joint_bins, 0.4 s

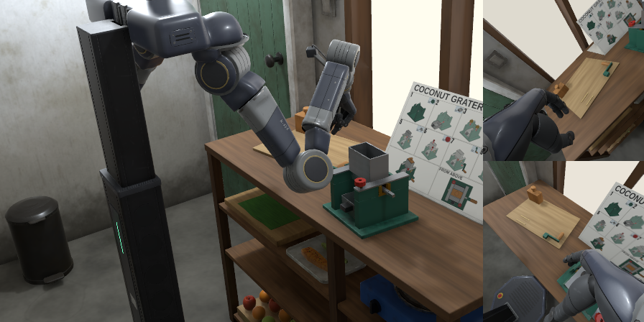R joints 47 40 -51 112 59 -112 26, 378 -145 254, -48 23 -85, 86 34 -39, 96, tips 15 -12 123, 23 106 124, 6 106 125, -10 40 66, -21 39 60. L joints 107 45 -58 134 73 -103 -5, 303 333 307, 0 0 -100, -98 20 0, 33, tips 15 -23 124, 23 -71 126, 7 -71 126, -10 -41 66, -21 -39 60. Torso joints 700. Base. Camera -471 -1397 870, 40 82 -42, 87 -47 -10

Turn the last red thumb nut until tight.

144 151 75 135 97 131 217 255 128 128 128 128 128 128 128 128 128 128 128 128 128 128 128 128 128 128 128 128 128 128 87 128 128 128 128 128 128 128 128 128 128 128 128 128 128 128 128 128 128 128
